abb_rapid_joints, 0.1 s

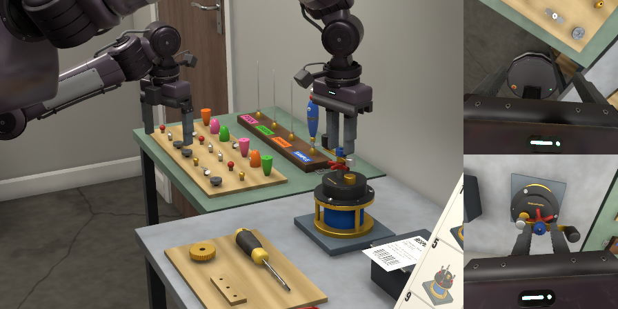R joints -55 125 32 85 -63 21 126, 502 -447 179, 0 0 -100, 20 98 0, 30. L joints 19 -8 -39 95 14 -115 27, 442 -39 132, 0 0 -100, 0 -100 0, 110. Torso joints 785. Base. Camera -629 -1207 693, 69 63 -36, 67 -75 -4
T_ROB_R: MoveAbsJ [-55.3,124.6,31.6,84.7,-62.7,21.2,126.3], vmax, fine, tool0;
T_ROB_R: g_MoveTo 30.3;
T_ROB_L: MoveAbsJ [18.6,-7.7,-39.5,95.4,14.1,-115.2,26.9], vmax, fine, tool0;
T_ROB_L: g_MoveTo 110.0;
Set_torso [785.2];
Set_base [0.0,0.0,0.0];

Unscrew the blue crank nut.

T_ROB_R: MoveAbsJ [-55.3,124.5,31.6,84.7,-62.7,21.2,126.3], vmax, fine, tool0;
T_ROB_R: g_MoveTo 0.3;
Set_base [0.1,0.0,0.0];
